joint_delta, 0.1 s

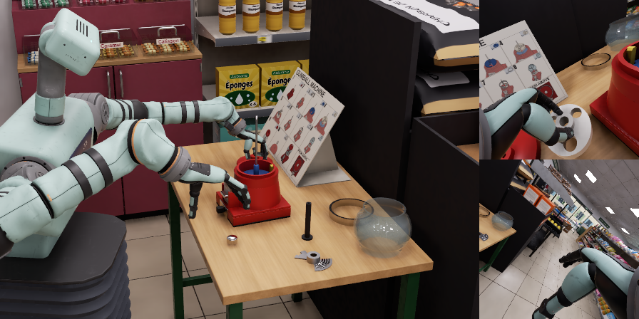R joints 47 105 -8 121 115 -73 58, 469 -306 411, 19 12 -97, 96 16 21, 81, tips 13 -10 103, 18 89 104, 3 90 105. L joints 14 68 3 65 108 -60 12, 498 598 81, 11 -36 -93, -95 -31 0, 14, tips 13 -20 104, 12 -58 105, 5 -36 56. Torso joints 206. Base. Camera 590 -1439 1037, -7 90 -42, 100 7 0

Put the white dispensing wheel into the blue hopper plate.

R500499500500500500500500t500500500i500500500m500500500 L481563507565504489610486t501489497i502510497m500500498 B500500500
